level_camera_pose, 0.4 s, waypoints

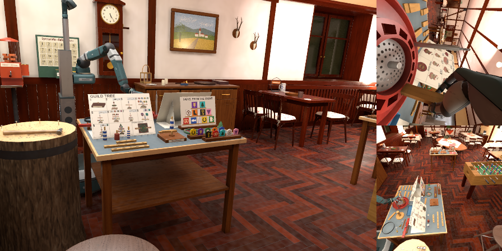R -339 390 2172, 33 56 -76, 94 -24 23, 13, tips 12 25 125, 16 61 125, 7 45 63. Base. Camera 1311, 1 25 97, 100 -5 0
R415597793533556424594476523013t500500500i500500500m500500500 B500500500

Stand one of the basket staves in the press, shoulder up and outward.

R415598792533556424594476523000t504512497i501489496
